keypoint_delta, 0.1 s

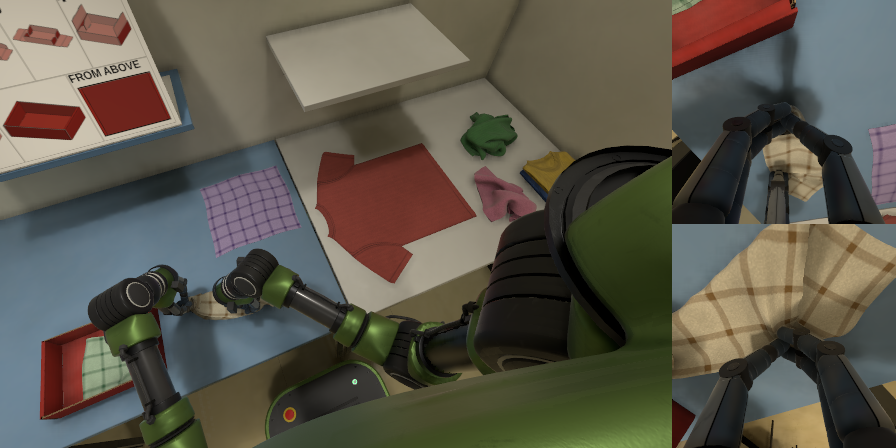R -230 822 234, 0 100 0, 100 0 4, 0, tips 0 -2 145, 12 1 147, -12 2 146. L -378 787 233, 0 100 0, 2 0 100, 0, tips 0 5 145, 12 -1 147, -12 -3 147. Base. Camera 842, 0 86 50, 100 0 0

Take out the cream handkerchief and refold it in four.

R500499500t500520488i500483491m500485492 L500500500t500479487i500518490m500519490 B500500500
